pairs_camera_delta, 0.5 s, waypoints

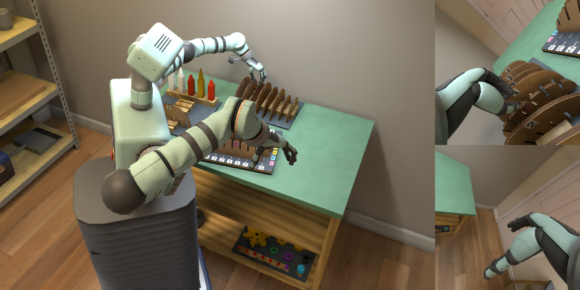R 136 44 1024, 0 75 67, 97 -17 18, 81, tips 13 -10 103, 18 89 104, 3 90 105. L 187 -300 1908, 10 77 63, -90 -21 39, 15, tips 13 -25 105, 17 -53 105, 3 -53 105. Base. Camera 1190, 0 -74 -67

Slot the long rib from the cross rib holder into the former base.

R: position x=+0 y=+0 z=+0 rotation rx=+0.1 ry=+0.0 rz=+0.0 | L: position x=-1 y=+31 z=+27 rotation rx=+0.0 ry=+0.0 rz=-0.1 grip=-1 thumb thumb_x=+0 thumb_y=+0 thumb_z=+0 index index_x=+0 index_y=+0 index_z=+0 middle middle_x=+0 middle_y=+1 middle_z=+0 | base forward=+0 left=+0 turn_left=+0.0
